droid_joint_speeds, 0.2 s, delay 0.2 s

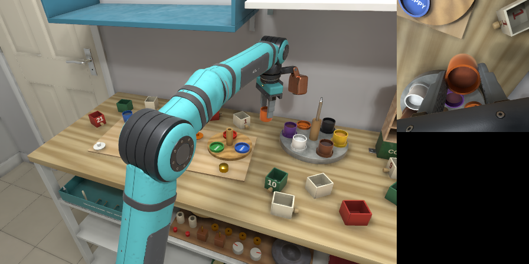R joints 31 18 75 0 87 41, 732 -395 120, 0 1 -100, 95 32 0, 44. Camera -154 -244 641, 82 10 -57, 8 -100 -6

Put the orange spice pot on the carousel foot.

[0.18, 0.36, -0.54, 0.01, 0.21, 0.36, 0.69]
